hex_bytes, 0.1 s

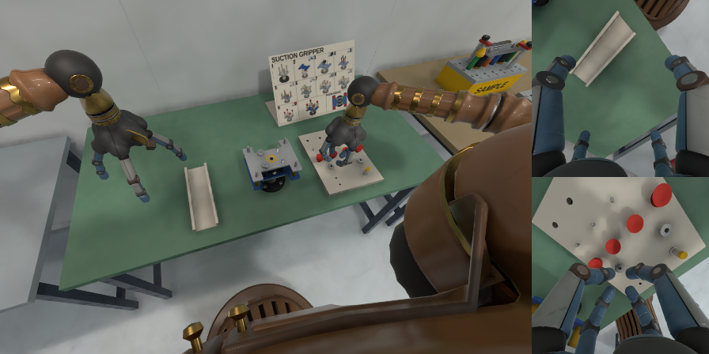R 267 670 542, -1 100 0, 29 0 -96, 33, tips 0 -26 178, 27 0 179, 0 26 178, -26 0 178. L -354 525 391, 0 100 0, 30 0 -95, 195, tips 0 110 179, 110 0 179, 0 -110 179, -109 0 179. Camera 769, 0 83 55, 100 0 0

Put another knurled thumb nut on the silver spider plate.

8067FF843800800800D50800800800800800800800800800800800800801800800800800800000800800800800800800800800800800800800
